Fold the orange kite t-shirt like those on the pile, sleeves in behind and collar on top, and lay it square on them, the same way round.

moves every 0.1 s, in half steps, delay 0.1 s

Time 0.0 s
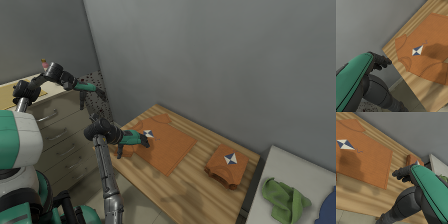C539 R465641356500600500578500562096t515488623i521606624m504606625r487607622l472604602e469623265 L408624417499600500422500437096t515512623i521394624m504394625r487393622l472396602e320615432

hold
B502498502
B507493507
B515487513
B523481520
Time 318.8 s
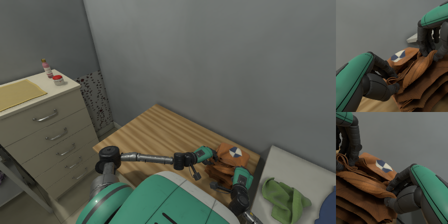C539 R588684349526583550544444570013t514532625i520559625m504560625r488560622l473562609e609660234 L563683369556581516429557458010t515465625i521440625m504440625r487440621l472440610e435665364

R499498497493496508500t501498499i501505500m500504500r500505500l500505500 L498498499494500510500t500505500i500495500m500495500r500495500l500494500
R499498497493494508500i501503500m500502500r500503500l500503500 L498498499494500510500t500501500i500498500m500498500r500498500l500497500
R497498498492494507500t500496500i500505500m500505500r500504500l500505500 L498496499494500510500t500503500i500496500m500496500r500496500l500496500
R497498498490496506500i500503500m500503500 L497498496494500510500i500498500
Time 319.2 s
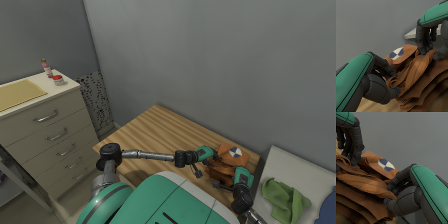C539 R588683349519587546545450574019t515530624i521564625m504564625r488565622l473567609e609658234 L563683369550586512425550456020t515471625i521436625m504436625r487435621l472433610e436662365

R497498498489496508500t500496500i500504500m500504500r500504500l500504500 L497498496494500510500t500504500i500496500m500496500r500496500l500496500
R499498497491496509500 L497500496494500510500t500502500i500498500m500498500r500498500l500498500
R500500496491496509500t500496500i500504500m500504500r500504500l500503500 L497498498494500510500t500504500i500496500m500496500r500496500l500496500
R497498496491496509500 L497498498494500510500t500502500i500498500m500498500r500498500l500498500
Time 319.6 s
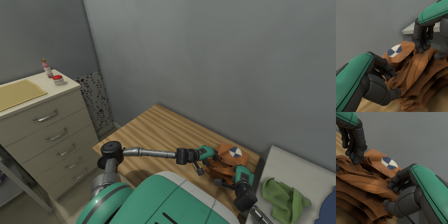C539 R587683348514590541545457579026t515526624i521568625m504568625r488568622l473571609e610657234 L562683368544589509422543454027t515474624i521432625m504432625r487432621l472430610e438660366

R497498496491496509500t500496500i500503500m500504500r500504500l499503500 L498498499494500510500t500504500i500496500m500496500r500496500l500496500
R497498496489496508500i500503500l499503500e503482502 L498498499491500511500i500498500m500498500r500498500l500498500
R500498496489496508500t500496500i500503500m500503500r500504500l500504500 L497498496493500512500t501505500i500496500m500496500r500496500l500496500
R500498496491496509500i500503500m500503500l500503500 L497498496494500510500t501502500i500498500m500498500r500498500l500498500
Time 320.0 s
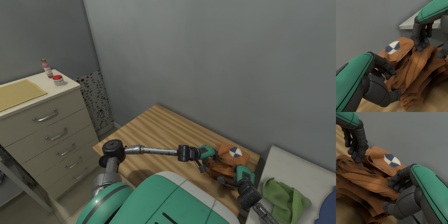C539 R586683347507594534545466583034t515522624i521572625m504572625r487572622l472574609e610654234 L561683368537593504419534452034t514477624i521429625m504428625r487428621l472426610e440659367

R498498495491496509500t500496500i500503500m500504500r500503500l500504500 L497498496494500510500t500504500i500496500m500496500r500496500l500496500
R498498495492496507500r500502500 L497498498494500510500t500503500
R499498497495498504500
hold
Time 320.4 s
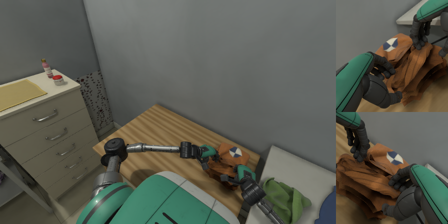C539 R586683346501596528544475586042t515518624i521575625m504576625r487576622l472579609e610652234 L560683367529596499417525450042t515481624i521425625m504425625r487424621l472422610e442657368

hold
hold
R500504500496500503500 L502502501499500502500
R501506503495498504500 L503504502497498505500
R501506503495498504500 L504506500497496505500
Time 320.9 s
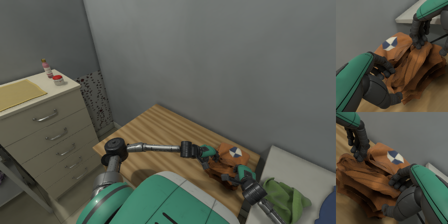C539 R586683346500596526545477586043t515518624i521576625m504577625r487576622l472579609e610652234 L560683367528596499417524450043t515482624i521424625m504424625r487423621l472422610e443657368

R501506503495500504500 L504506500497496505500
R501506503495500504500 L502506501497496505500
R499506502495500504500 L501504498497498505500
R498504499495500504500m500500501 L499504497497498505500
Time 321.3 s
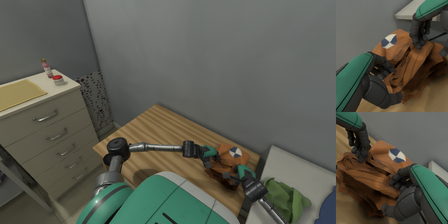C539 R586684346496597523545481587043t515518624i521576625m504576625r487576622l472579609e610652236 L561685367524597497417519447043t515482624i521424625m504424625r487423621l472422610e446657368

R496504495494498503500 L497504496497498505500
R493506492494498503500i500501500 L495502493495498504500
R490506490495498504500i500501501 L493502487495498504500
R489506487495498504500 L490502485498496503500
